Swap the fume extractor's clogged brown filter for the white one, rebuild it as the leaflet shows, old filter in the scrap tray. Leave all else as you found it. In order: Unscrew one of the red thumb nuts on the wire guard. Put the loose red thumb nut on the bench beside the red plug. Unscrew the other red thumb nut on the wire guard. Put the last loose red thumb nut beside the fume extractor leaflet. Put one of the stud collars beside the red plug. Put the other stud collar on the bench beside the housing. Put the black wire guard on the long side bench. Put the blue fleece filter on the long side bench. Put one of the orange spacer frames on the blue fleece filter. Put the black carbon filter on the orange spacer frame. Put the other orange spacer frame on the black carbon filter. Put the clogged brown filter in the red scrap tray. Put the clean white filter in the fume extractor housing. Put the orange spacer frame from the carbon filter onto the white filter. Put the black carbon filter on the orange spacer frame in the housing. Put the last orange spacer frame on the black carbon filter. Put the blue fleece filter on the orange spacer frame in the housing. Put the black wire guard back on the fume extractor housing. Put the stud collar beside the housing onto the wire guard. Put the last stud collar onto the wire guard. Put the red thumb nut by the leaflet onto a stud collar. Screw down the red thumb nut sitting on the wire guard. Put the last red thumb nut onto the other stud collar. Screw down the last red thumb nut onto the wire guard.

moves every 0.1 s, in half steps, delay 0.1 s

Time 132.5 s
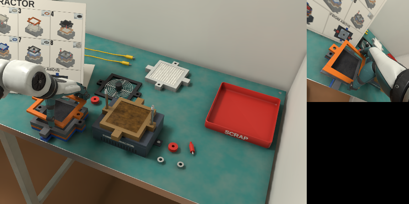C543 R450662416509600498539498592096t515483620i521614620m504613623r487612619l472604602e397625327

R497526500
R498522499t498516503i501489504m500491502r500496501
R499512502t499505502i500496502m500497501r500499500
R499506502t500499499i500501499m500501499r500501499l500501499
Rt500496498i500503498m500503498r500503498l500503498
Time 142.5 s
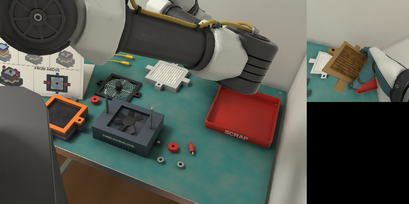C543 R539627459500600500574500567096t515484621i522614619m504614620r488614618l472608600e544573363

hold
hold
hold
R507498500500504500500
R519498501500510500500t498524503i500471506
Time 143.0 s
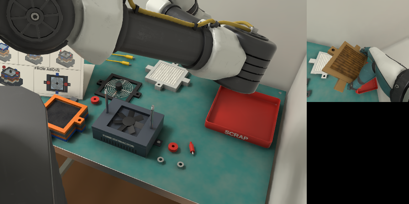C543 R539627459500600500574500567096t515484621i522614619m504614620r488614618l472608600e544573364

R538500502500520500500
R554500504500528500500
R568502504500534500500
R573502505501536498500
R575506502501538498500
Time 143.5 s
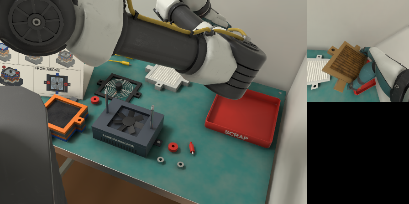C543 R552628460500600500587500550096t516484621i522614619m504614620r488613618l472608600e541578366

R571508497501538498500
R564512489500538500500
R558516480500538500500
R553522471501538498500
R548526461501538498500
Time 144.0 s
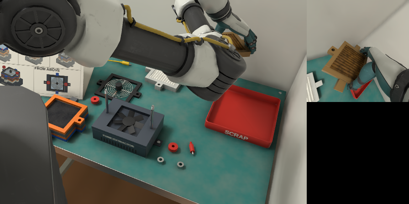C543 R569632458499600500598501519096t516484621i522614619m504614620r488613618l472608600e535585371

R540532450501538498500
R533538440500536500500
R527544431500538500500
R525546424500538500500
R521548422500538500500
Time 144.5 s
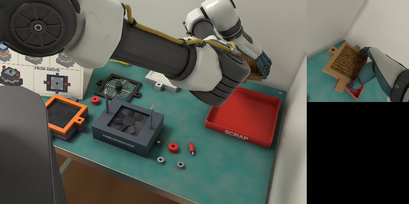C543 R578642445499600500599501486096t516484621i522614619m504614620r488613618l472608600e536585368

R519546425498536499500
R516542440498530499500
R510542455500522500500
R504540473500512500500
R498534489t497525503r501491503
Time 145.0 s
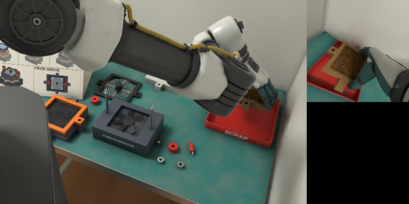C543 R583655430500600500592500462096t516484621i522614619m504614620r488613618l472608600e538586363

R497518498
R497506500
hold
hold
hold
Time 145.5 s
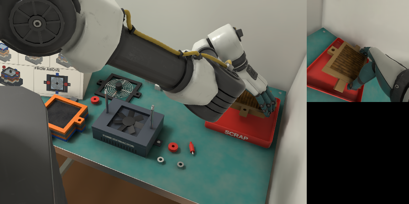C543 R583659429500600500592500461096t516484621i522614619m504614620r488613618l472608600e534590363

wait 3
R497492500
hold
hold
R497496498
hold
R497498498
R500506497
R502516494501500498500
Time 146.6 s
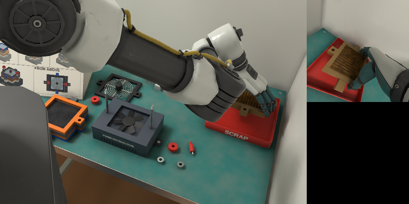C543 R583659429500600500592500461096t516484621i522614619m504614620r488613618l472608600e534590363

R503532492502500497500
R503544492502500497500
R502550494
R500544497501498498500
R497534498
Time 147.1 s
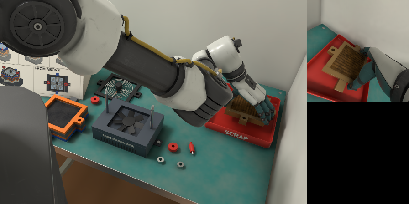C543 R584668428501600501592499461096t516484621i522614619m504614620r488613618l472608600e529596365

R496522499t498519503i499479506m500492502r500493502
R498510499t499506502i500493503m500497501r500498501
Rt500499499i500501499m500501499r500501499l500501499
Rt500497498i500503498m500503498r500503498l500503498
Rt500496497i500505496m500505496r500505496l500505496
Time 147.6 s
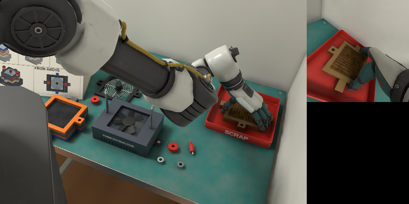C543 R584674428501600501592499462096t516482620i522615619m504614620r488614618l472608600e524599368

R497496498t502492496i500505496m500506496r500506496l500508493
R497496498t497493496m500503498r500504497
Rt497496497i499500500m500501500l500504497
R498488499t499499499l499504497
R498472499
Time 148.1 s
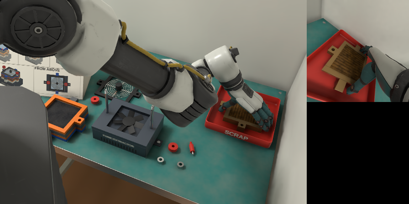C543 R584674428502600501592499462096t514474615i522621614m504620616r488620613l473614595e524599368

R498452503i500500501m500501500
R494440508500494500500i500501500
R490438525500486500500
R483444544500474500500
R479448564499466502500
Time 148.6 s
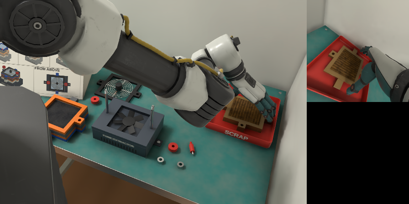C543 R584664430502600501594499466096t515474615i521620615m504621617r488620613l472616593e531594364

R476450571499462502500
R476448574499460502500
R476450571500460500500
R473452569500460500500
R468458566500458500500
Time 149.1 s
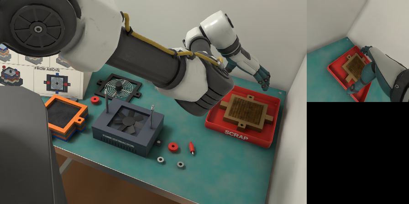C543 R579652447500600501600500497096t515474615i521620615m504621617r488620613l472616593e530592369

R464466560500460500500
R460474555500460500500
R455482549500460500500
R451488544500458500500
R446498538500460500500
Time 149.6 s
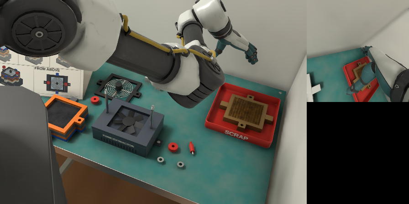C543 R570645463500600500595500532096t515474615i521620615m504621617r488620613l472616593e527593374

R440506533500460500500
R434514527500460500500
R430520522502460501500
R427528516502460501500
R424532514500460500500
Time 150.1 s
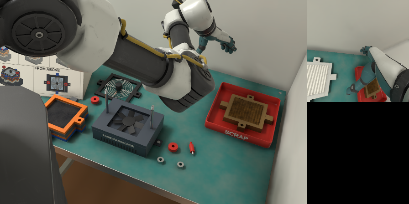C543 R555648471500600500578500562096t515474615i521620615m504621617r488620613l472616593e523597374

R424532514500460500500
R424532514500460500500
R430532512502464501500
R441534510502470501500
R464534506500480500500
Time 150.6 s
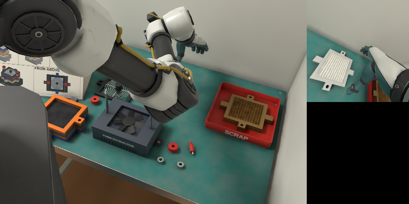C543 R537657475500600500553500585096t515474615i521620615m504621617r488620613l472616593e516604373

R482536502500490500500
R493528500
R498516499
R498502499
hold
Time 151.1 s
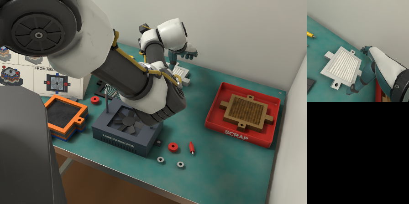C543 R532665476500600500544500590096t515474615i521620615m504621617r488620613l472616593e511607374

hold
hold
R497508498
R495518497
R495532497
R497536498
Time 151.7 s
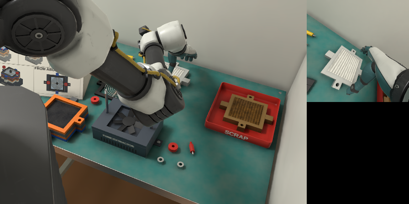C543 R532667475500600500545500590096t515474615i521620615m504621617r488620613l472616593e510607374

R497536498
R497526498
R498512499
R498504499t500502502i500493505m500493505r500495504l500495504
R498500499t500510506i500492505r500494504
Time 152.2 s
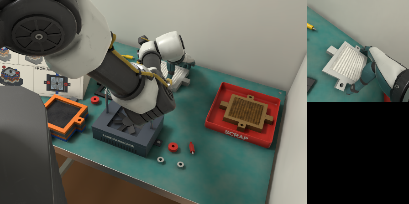C543 R532675475500600500545500590096t515474615i521620615m504621617r488620613l472616593e506609375

R500500497t500509504i500494503m500497501r500494504
Rt500501500i500498501m500495503r500496503l499496503
Rt500503500i500494503m500497501r500493504l499497502
Rt500516504i499486505m500493502
R497498498t501531507i499479506m500491501r500495502
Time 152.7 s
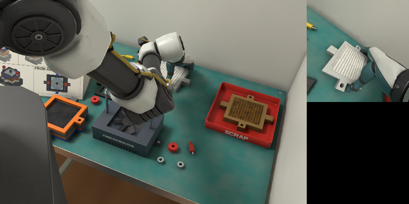C543 R532675475500600500545500590096t515479618i521615619m504613622r488613618l472606601e506609376

Rt501533507i499480505m500490501r500495501
R497490498t500533506i500478506m500489502l500501500
R497474498t500533506
R493450495500506500500m500488503r500496501
R486426492500512500500t498533505
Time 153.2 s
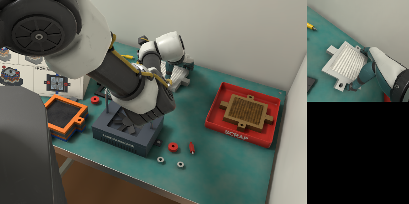C543 R531674475500600500545500589096t517482620i521613620m504612622r488612619l472604602e507609375

R474410484500522500500
R462398480500532500500
R456392476500538500500
R453394476500540500500t497531504m501486502
R454406475500540500500t497530504r501495501
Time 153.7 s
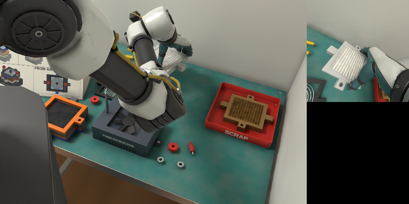C543 R525653471500600501562500578096t517483621i521614620m504613622r488613618l472604602e511608370

R453416476500542500500t496528504m501487502r501496501
R453432476497542500500t496526504i499478506
R453442476497540500500t496525504r500497501
R451452475497540500500t497524504i499479506
R453458476500540500500
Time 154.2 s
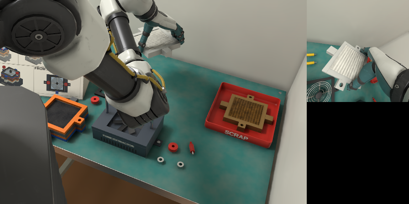C543 R514634465500600500585500552096t516483621i521614620m504613622r488613618l472604602e502611375

R459464478500534500500
R472474485500524500500
R483484490497514500500
Rt498526504i499478506r500496501
Rt498527505
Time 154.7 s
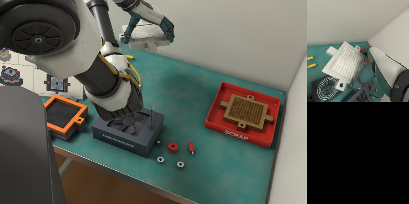C543 R506627461500600500596500529096t515482620i521614620m504613622r488613618l472604602e490613381

R498496499500500500500
Rt498529505i499477507m500486503
hold
R497496498 B501505494
Rt499528505i499478506m501487502 B504515482
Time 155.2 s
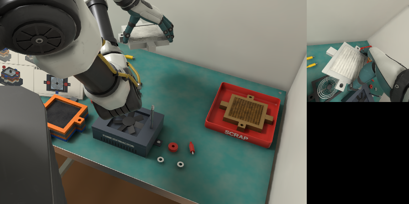C543 R506627461500600500596500529096t515482620i521613620m504612622r488613618l472604602e489613381

Rt499526505i499479506m501488502r501497501 B507526469
Rt499524504i499480505 B511537456
Rt499523504r500498501 B514546445
Rt499522504i499481505m501489502 B517554435
Rt499523504i499480506m500488502r500497501 B519560428
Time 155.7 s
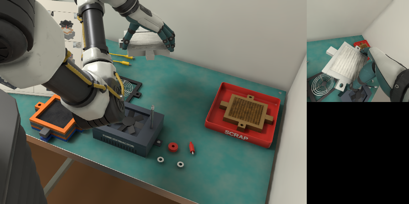C543 R506627449500600500599500515096t515482620i521613620m504612622r488613618l472604602e480613374

Rt499526504i499478506m500487502r500496501 B521563423
Rt499527504 B522566420
B522567419
Rm501486502 B521565420
B520562424
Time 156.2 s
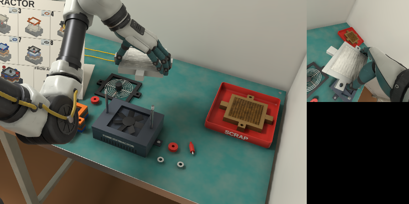C543 R502627425500600500599500487096t516483620i521614620m504613622r488613618l472604602e457613360

Rt498525504 B519558430
B516551438
B514544446
Rt497524504 B510533459
B507524472
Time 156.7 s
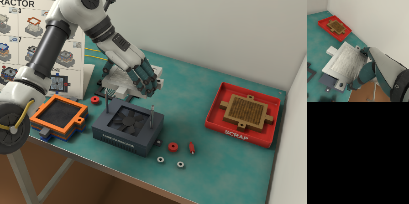C543 R495627408500600500594500465096t516483620i521614620m504613622r488613618l472604602e436612354

Rt497523504i499478506m501486503 B503513485
hold
hold
hold
hold
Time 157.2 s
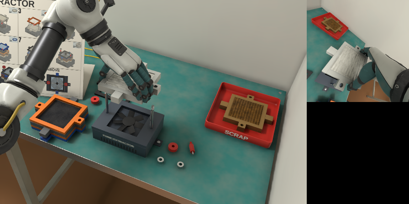C543 R494627405500600500592500461096t515482620i521613620m504612622r488613618l472604602e430612353

hold
hold
hold
hold
R498498499
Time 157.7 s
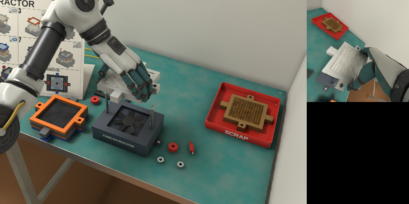C543 R493627405500600500592500462096t515482620i521613620m504612622r488613618l472604602e430613354

R496506499
R494514498501500498500
R494530498504500498500
R494538498505500496500
R494538498
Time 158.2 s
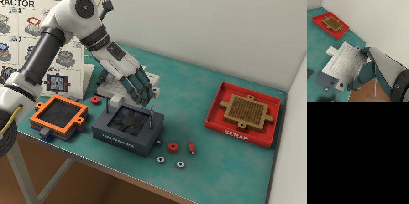C543 R493632405500600501592500462096t515482620i521613620m504612622r488613618l472604602e429614352

R498526499
R500512500t498522504i499479506
R497504500
hold
hold
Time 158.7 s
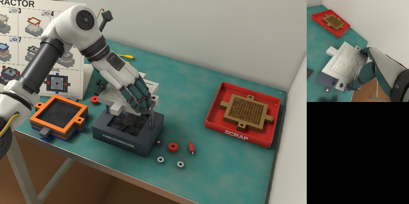C543 R493637405501600502592500462096t515482620i521613620m504612622r488613618l472604602e427615350

hold
R498500499503500500500
R498504499504500501500
R498508499
R497508500502500501500
R497510500
